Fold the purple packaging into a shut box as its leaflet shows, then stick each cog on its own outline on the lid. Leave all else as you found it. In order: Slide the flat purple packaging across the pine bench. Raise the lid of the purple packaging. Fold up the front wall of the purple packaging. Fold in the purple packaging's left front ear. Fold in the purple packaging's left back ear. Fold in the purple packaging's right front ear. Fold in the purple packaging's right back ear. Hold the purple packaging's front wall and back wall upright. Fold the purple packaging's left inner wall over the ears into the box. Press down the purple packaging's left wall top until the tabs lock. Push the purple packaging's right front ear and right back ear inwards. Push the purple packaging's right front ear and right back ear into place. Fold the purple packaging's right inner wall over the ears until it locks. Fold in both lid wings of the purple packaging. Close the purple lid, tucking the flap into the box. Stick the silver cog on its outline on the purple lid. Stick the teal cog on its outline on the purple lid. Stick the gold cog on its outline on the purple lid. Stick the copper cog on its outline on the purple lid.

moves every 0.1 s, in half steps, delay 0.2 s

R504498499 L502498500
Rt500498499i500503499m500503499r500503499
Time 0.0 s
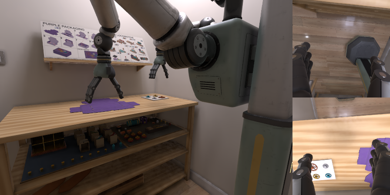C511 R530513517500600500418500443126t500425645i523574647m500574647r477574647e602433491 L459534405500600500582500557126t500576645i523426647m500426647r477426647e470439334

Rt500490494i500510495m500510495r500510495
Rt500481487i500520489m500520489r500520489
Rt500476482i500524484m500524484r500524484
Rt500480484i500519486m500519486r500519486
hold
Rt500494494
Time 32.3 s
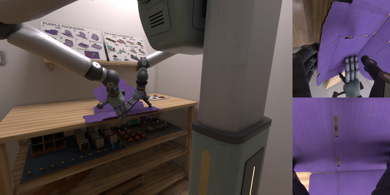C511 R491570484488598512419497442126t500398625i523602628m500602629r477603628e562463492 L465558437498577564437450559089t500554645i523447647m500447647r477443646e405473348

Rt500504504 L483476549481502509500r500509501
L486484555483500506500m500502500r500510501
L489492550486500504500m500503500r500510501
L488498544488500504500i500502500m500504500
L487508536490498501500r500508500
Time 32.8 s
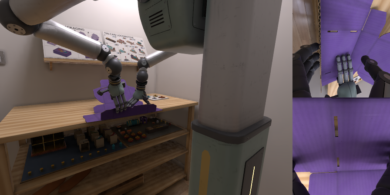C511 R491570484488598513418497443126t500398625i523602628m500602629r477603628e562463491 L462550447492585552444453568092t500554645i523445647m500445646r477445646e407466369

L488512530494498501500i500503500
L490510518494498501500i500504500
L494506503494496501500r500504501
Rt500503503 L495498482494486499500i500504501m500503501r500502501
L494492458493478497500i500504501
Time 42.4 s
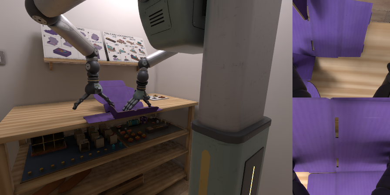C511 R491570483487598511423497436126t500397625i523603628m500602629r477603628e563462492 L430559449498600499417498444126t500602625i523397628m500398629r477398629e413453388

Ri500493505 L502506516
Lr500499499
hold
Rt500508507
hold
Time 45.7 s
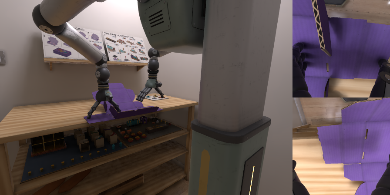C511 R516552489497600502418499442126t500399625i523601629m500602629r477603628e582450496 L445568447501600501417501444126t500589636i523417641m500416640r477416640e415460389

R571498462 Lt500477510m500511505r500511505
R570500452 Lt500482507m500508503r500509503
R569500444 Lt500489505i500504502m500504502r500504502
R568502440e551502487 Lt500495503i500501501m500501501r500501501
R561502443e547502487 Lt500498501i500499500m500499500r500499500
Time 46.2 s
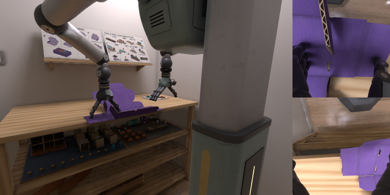C511 R538551480499600500417500444126t500398625i523602628m500602629r477603628e601448495 L445567447500600500417500444126t500579643i523422644m500422644r477422643e415459390

R552500452e540504486 Lt500500499i500499499m500499499r500498499
R530500471e523502493 Lt500501499i500498499m500498499r500498499
R509498491 Lt500502499i500498499m500498499r500498499
R500498498 Lt500503499i500498499m500498499r500497499
Li500498499m500498499
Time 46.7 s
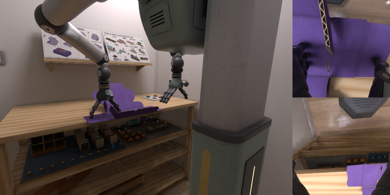C511 R551551469499600501417500444126t500398625i523602628m500602629r477603628e613449491 L445567447500600500417500444126t500579642i523421643m500421643r477421643e416459390

Li500498499m500498499
Lt500502499
R498500498
R496500499 Lt500502499
hold
hold
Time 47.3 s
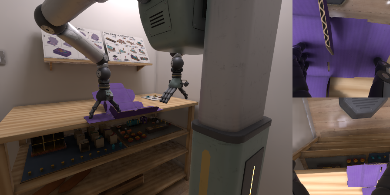C511 R551551469500600500417500444126t500398625i523602628m500602629r477603628e613449491 L445567447500600501417500444126t500582641i523419642m500419642r477419642e415460390

R500500498
hold
R500518498 L499512494
R502552500 L499516494
R497558507503500495500 L499518494r500499499
R484536518508500487500 L499518494i500499500m500499500
R466512531510500486500 Lt500500501r500499500
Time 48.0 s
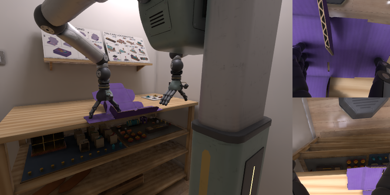C511 R551557469500600500417500444126t500398625i523602628m500602629r477603628e612452491 L445567447500600501417500444126t500583640i523419642m500419642r477419642e415460390

R456502543505500493500 Lt500498501i500500501m500500501r500500501
R455496551500500500500e467490507
R453496555499500504500e477488505
R449496556497500505500e478492505 Lt500500501
R447494554495500507500e478496503 Li500500499m500500499r500500499
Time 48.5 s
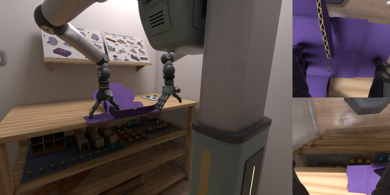C511 R542562478507600505418508444126t500398625i523602629m500602629r477603628e598454495 L445567447500600501417500444126t500583641i523418642m500418642r477418642e416460390

R446490544495500509500e476492503 Lt500501500
R449488525497502507500e476496503
R452488501497502505500e470502502 Lr500499500
R453488468498500502500m500501499e460504502 Li500499500m500499500
R459490455e462502501 Lr500499500
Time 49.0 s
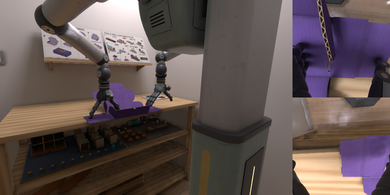C511 R528560491501600501417501444126t500398625i523602629m500601629r477602629e591452496 L446568447500600501417500444126t500584640i523419642m500419642r477419642e416460390

R471496456502500500500
R482504460502500498500i500502498m500501499
R488510461503500495500
R492512469503500495500i500502498
R495510477503500495500i500502498 Li500499500m500499500
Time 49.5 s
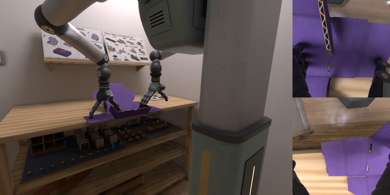C511 R519559481501600501418501443126t500398625i523601630m500601629r477602629e582454496 L445568447500600501417500444126t500583640i523418642m500418642r477418642e416460390

R504500501500500498500
R513486535497500505500
R523482565495500507500
R535492578497500505500i500501499
R540500583
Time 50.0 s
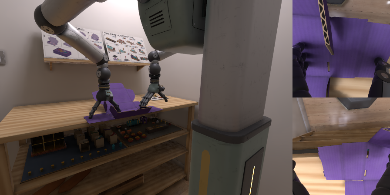C511 R519559480502600501417502444126t500398625i523602629m500601629r477602629e581454496 L445568447500600501417500444126t500583641i523418642m500418642r477418642e416460390

R543504589e538486499
R540504597
R530504601
R502508601502500498500
R463510596505500495500
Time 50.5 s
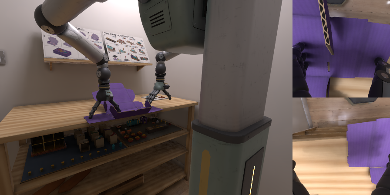C511 R530559504500600500418500443126t500398625i523602629m500601629r477602629e594451495 L445568447500600501417500444126t500583640i523418642m500418642r477418642e416460390

R436510592507500491500
R430510589508500489500e363510489
R433510570510500488500e364510479
R435506540511500490500
R440504506507500493500
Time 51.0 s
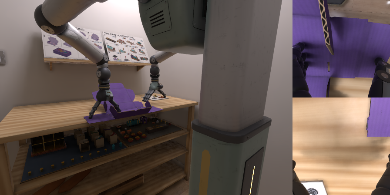C511 R522562531505600502418506444126t500398625i523602629m500601629r477602629e573453495 L445568447500600501417500444126t500584640i523418642m500418642r477418642e416460390

R445504484505500495500
R465502467
R499498452500500500500
R528496441498500502500
R542494427497500505500
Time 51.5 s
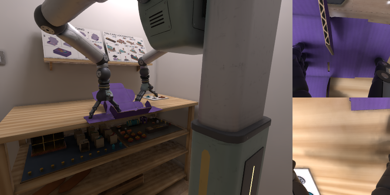C511 R507563532511599508418514444126t500398625i523602629m500601629r477602629e552456490 L445568447500600501417500444126t500584640i523418642m500418642r477418642e416460390

R541492421495500507500i500501499
R536488424492500511500e581484515
R521486432490498512500
R502484443491498509500
R476484457495500507500i500502498
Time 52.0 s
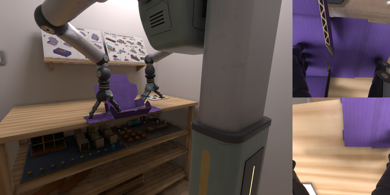C511 R516561514505600504417507444126t500398625i523601629m500601629r477602629e574452495 L445568447500600501417500444126t500584640i523418642m500418642r477418642e416460390

R451486469i500503498
R442492476
R449500485500500498500i500501499
R461508493501500496500i500499501r500502498
R465514499505500493500r500502498
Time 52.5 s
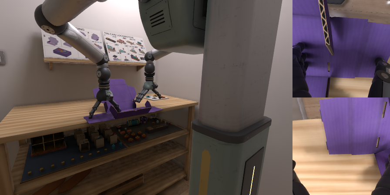C511 R509558503500600501417500444126t500398625i523604628m500601629r477601630e573452495 L445568447500600501417500444126t500584640i523418642m500418642r477418642e416460390

R472514500505500493500r500502498
R484510500503500495500
R509500493502500500500
R542488480499500504500
R563480485493502509500
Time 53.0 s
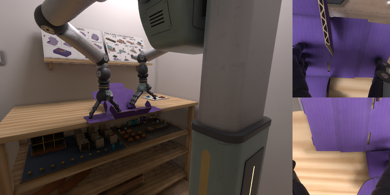C511 R501561502505600503418506444126t500398625i523603628m500601629r477602629e561454493 L445568447500600501417500444126t500584640i523418642m500418642r477418642e416460390

R566478507492504511500e591482515
R567478529492512511500r500501499e590482507 Le505510505
R569480543490522512500
R556486539491520507500r500501500
R527494518496510503500
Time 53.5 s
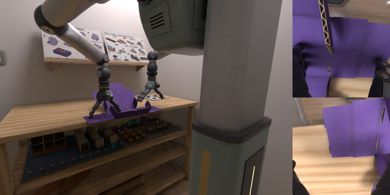C511 R515556503497600498415496447126t500398625i523603628m500601629r477602629e583451496 L445567447500600501417500444126t500584640i523418642m500418642r477418642e415460390

hold
Rr500499500
Rr500499500
hold
Rt500509509i500498502m500494505r500495504
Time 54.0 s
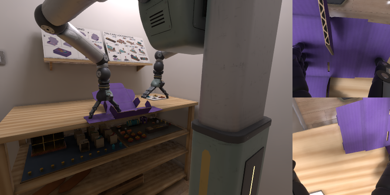C511 R523554508493600495411491456126t500398625i523603628m500601629r477603629e592450496 L445568447500600501417500444126t500584640i523417642m500417642r477418641e416459390

R500500498m500489509r500489509
Rm500485511r500485511
Rt500504504m500484510r500484510
Rm500484509r500484509
Rm500483508r500483508
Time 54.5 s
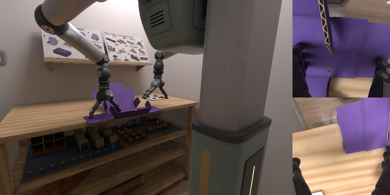C511 R523554508493600495411491456126t500405632i523601630m500592637r477593636e592450496 L445568447500600501417500444126t500584640i523417642m500417642r477418642e416459390

Rm500483507r500483507
Rm500482506r500482506
Rm500482505r500482505
Rm500482504r500482504
Rm500482503r500482503
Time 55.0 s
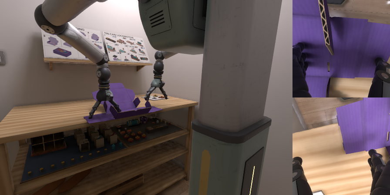C511 R523555508493600495411491456126t500407634i523601630m500567649r477568648e592450496 L445568447500600501417500444126t500584640i523417642m500417642r477418642e416459390

Rm500482502r500482502
Rm500482501r500482501
R498498500498502502500m500482499r500482499
R495494509489516510500m500482498r500482498 L499520492
R493490519478530517500m500482497r500482497
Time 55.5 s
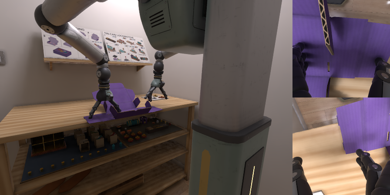C511 R523555508493600495411491456115t500407634i523601630m500540654r477540653e592450496 L445568447500600501417500444126t500584640i523417642m500417642r477418642e416459390

R492488527469540523500m500483496r500483496
R490488528463544523500m500483495r500483495
R488488526459544522500m500486495r500484494
R489490524454544519500m500490495r500487494
R491496520452540515500t500499499m500493496r500491495
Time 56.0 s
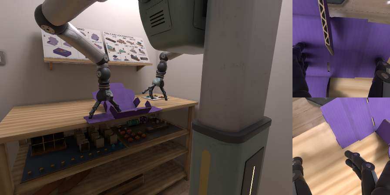C511 R521552513473594478406470487088t500407634i523601630m500513649r477514648e599453494 L445568447500600501417500444126t500584640i523417642m500417642r477418641e416459390

R492504511449538513500t500498499m500495496r500494495
R486514500443538508500m500495496r500495496
R479524493434538505500t500498499m500496496r500496496e406552495
R468530488432534502500m500496496e381558485
R464530487437528499500m500497496e385570470
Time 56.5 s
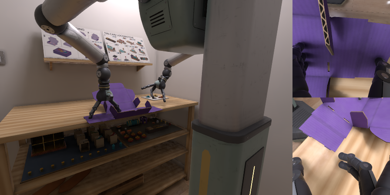C511 R518552517448571453415464539078t500405633i523601630m500500642r477499640e592463493 L445568447500600501417500444126t500584640i523417642m500417642r477418641e416459390

R461526481447518497500e401580456 L499520492
R460522475457510496500m500499499e424580448
R455516466473502498500e454554462
R448510461490498499500
R444504460498496500500
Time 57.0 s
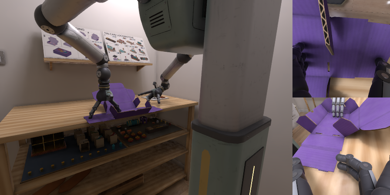C511 R508559513437541434427497568075t500404632i523601630m500496637r477496638e565482485 L445568447500600501417500444126t500584640i523417642m500417642r477418641e416459390

R441502456500496500500
R445500451502496500500
R452498448
R477498453500500500500
R500498456
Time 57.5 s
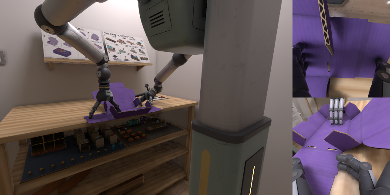C511 R493561501439538430424500566075t500404632i523601630m500496638r477496638e559483483 L445568447500600501417500444126t500584640i523417642m500417642r477418641e416460390

R521500449
R534498439500502500500
R539498436
R538496438500504500500
R525496446500508500500i500499501
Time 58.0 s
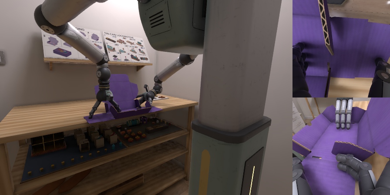C511 R493561487439537431425500566075t500404632i523601630m500496638r477496638e575483486 L445568447500600501417500444126t500584640i523417642m500417642r477418641e416460390

R510498458500512500500i500498503
R495498464500524502500i500496504
R481498466500534502500i500492507
R475496483502526500500i500489510
R475498506i500492507
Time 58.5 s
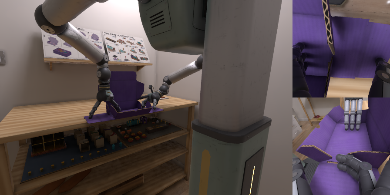C511 R499561476431538439434501575075t500404632i523605627m500496638r477496638e601490480 L446568447500600500417500445126t500585640i523417641m500417641r477417641e416459390

R472500514500504502500i500496503
R473504512t500506505i500503497
R480512505
R486518498t500506506
R489514495t500510509i500503497
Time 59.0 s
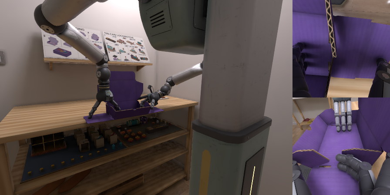C511 R496561478424537447443501582081t500397627i523598633m500496637r477496638e605493477 L446568447500600501417501445126t500587639i523417641m500416641r477417641e415460390

Rt500514512
Rt500518514i500501499
Rt500520515i500499501
Rt500519513i500497503r500501501
hold
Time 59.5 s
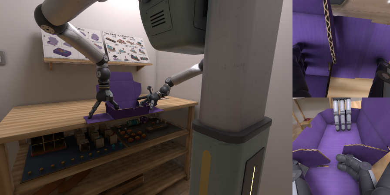C511 R495562478424537446442501582078t500400630i523603628m500496637r477496637e602494477 L446568447500600501417501445126t500587639i523417641m500416641r477417641e415460390

hold
hold
hold
R490506497
R490502497
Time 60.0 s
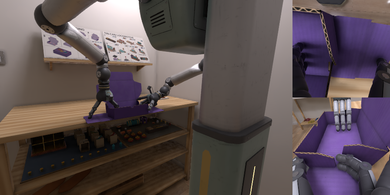C511 R495562478424537446442501581070t500408636i523601630m500496637r477496638e602494477 L446568447500600501417501445126t500587639i523417641m500416641r477417641e415460390

R488500498 L497518496498494500500
Rt500493494i500499500r500499499 L498518498498492500500
Rt500490492r500498498 L498518498498488502500
Rt500489491 L496518499498488502500
R493500495t500494496i500501500r500498499 L496518499498488502500
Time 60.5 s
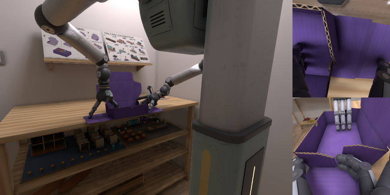C511 R495562478424538447443501582072t500406634i523600631m500496637r477496638e603494477 L445568447501600501418501443126t500587638i523416641m500416641r477416641e416460390

Rt500502502i500497504 L498518498498488502500
R497502496t500510508i500495505r500499501 L498518498
R495506497 L497518496498492500500
R495508497t500506505i500501499r500502501 L499518494498494500500
R495512495t500506505i500505495r500503501 L499518494498496502500
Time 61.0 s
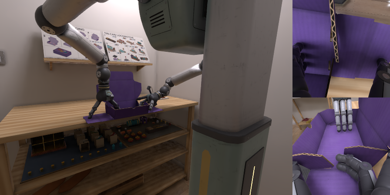C511 R494562478423537448444500583078t500400629i523600631m500496637r477495637e604494477 L445568448500600501420501440126t500588638i523415641m500415641r477416640e416460390

R495514495t500509507r500504501
R495516497t500512509i500503497r500505502
Rt500514510i500499500r500506503
Rt500514510r500506505
hold
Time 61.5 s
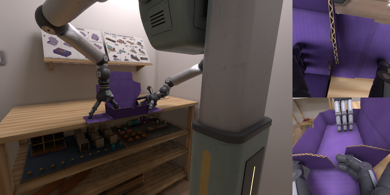C511 R494563478424537446443501582075t500403632i523604627m500496637r477496636e602494477 L445568448500600501420501440126t500588638i523415641m500415640r477416640e416460390

hold
hold
hold
R493516497504504499500
Rt500512507i500495505r500500501
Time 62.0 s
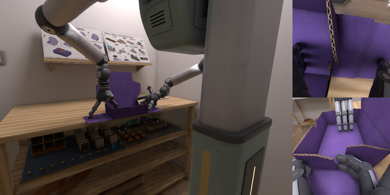C511 R495562478424537446442501582071t500407635i523602629m500496637r477496637e602494477 L445568448500600501420501440126t500588638i523415641m500415641r477416640e416460390

Rt500513507i500491508
Rt500512506
Ri500492506
Rr500502501
Rr500503502
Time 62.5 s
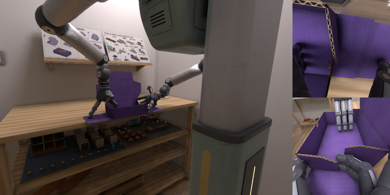C511 R494562478424537446442501582067t500411637i523598633m500496637r477495637e602494477 L445568448500600501420501440126t500588638i523415641m500415641r477416640e416460390

Rr500504502
hold
hold
hold
R493512497
R493506497
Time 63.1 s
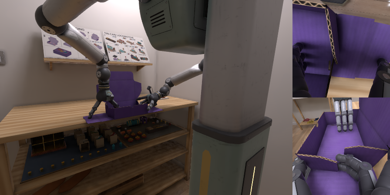C511 R494562478424537447443500582066t500412637i523596634m500496637r477496637e602494477 L445568448500600501420501440126t500588638i523415641m500415641r477416640e416460390

R495506495
R495506491t500508504r500499500
R494506489t500510504r500499500
R494506487t500510504
R492510487t500510504i500496503r500497500
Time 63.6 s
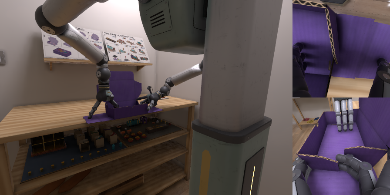C511 R495562478424537447443500582065t500414638i523595635m500496637r477497638e604494477 L445568448500600501420501440126t500588638i523415641m500415641r477416640e416460390

R492514489t500510504r500496499
R492518489i501496503
R492520489
hold
Rr500499500
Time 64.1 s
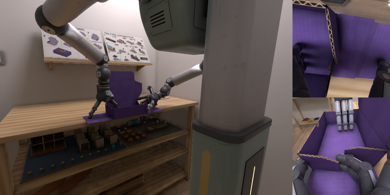C511 R495562477423537447443500582062t500416638i523595635m500496637r477497637e604494477 L445568448500600501420501440126t500588638i523415641m500415641r477416640e416460390

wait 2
R495520491500498498500r500498501 L499494494t500487507i500509505m500509505r500509505
L499468494t500477510i500514507m500514507r500514507
R497518490502496498500r500497502 L497436494500500500500t500467511i500519507m500519507r500519507e487456494
R499518490502494498500 L495412493502506498500t500468508i500517506m500517506r500517506e479442483
L494414483503510495500t500512496i500501500m500501500r500501500
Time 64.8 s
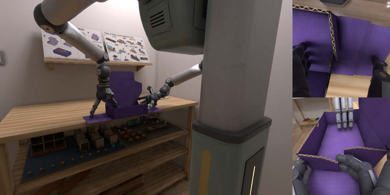C511 R495562478424537446442500582063t500415637i523595635m500496637r477496637e603494477 L445563447500600500421500439126t500574645i523425646m500425646r477425645e415459390

L496452484501508496500t500518495i500498498m500499498r500499498
L497486492t500515495i500499498m500499498r500499498
L500500500500500498500t500501498r500501499
Lt500497499
R499520490500498500500 Lt500496500
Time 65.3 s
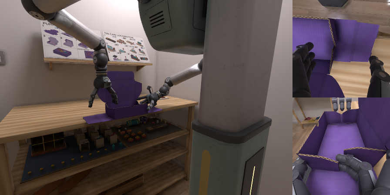C511 R495562478425537445441500581063t500415638i523594636m500496637r477495638e602494478 L444549445503600502417503444122t500573646i523433647m500434647r477434647e410449385

L498500498t500495501i500502500m500503500r500503500
Lt500484504i500509502m500509502r500509502
R500500498500500500500 Lt500474503i500514502m500514502r500514502
Lt500475502
R496500499r500500498 Lt500482500r500507501
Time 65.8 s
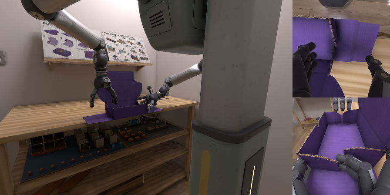C511 R495562478425537445441500581063t500415638i523594636m500496637r477495638e602494478 L444549445503600502417504444105t500562648i523439648m500439648r477439648e410449384

Rt500509503i501496502r500502498 L502498498t500489499
Rt500510503r500504499 Lt500494499
Ri501496502r500504498 Lt500522497i500489498m500489498r500489498
Rt500508501i501497503r500501498 Lt500527497i500486498m500486498r500485498
Rt500508501i501496503r500498498 Lt500525497
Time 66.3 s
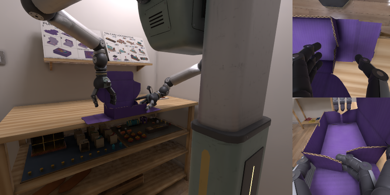C511 R494562478425537445441500580054t500424641i523592637m500496637r477498638e602494478 L444549445503600502418504444075t500541648i523448649m500448649r477448649e410449384

hold
R499506494 L499492494502502500500r500498499
R499518490502496498500 L498478486502504498500t500503499
R498520488 L489476465505500493500t500501499
Rt500507501r500496502 L475488435508494489500
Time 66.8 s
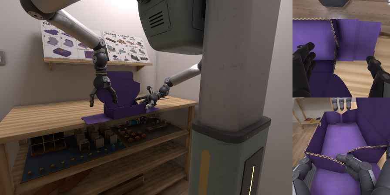C511 R494563478425536445440499580050t500428641i523594636m500496637r477497635e602494477 L444548445503600503417504445115t500567646i523435647m500435647r477434647e410449384

R501520490500498498500t500509501r500493500 L461500411510488484500
Rt500511501r500493500 L451504398512486482500
Rt500512501r500492500 L445510399514488482500
L444518403516490482500e494504347
Rr500494501 L445528409516490482500
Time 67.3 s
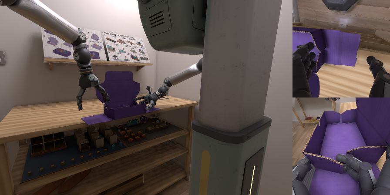C511 R494563478426537444439499580050t500428639i523593636m500496637r477494635e600494478 L435546424515598512423519439115t500568645i523435647m500435647r477434647e401449356

L444538417516492482500
L449550428516494482500
L462554447514496482500
L477556467514498484500
L490562485514498486500
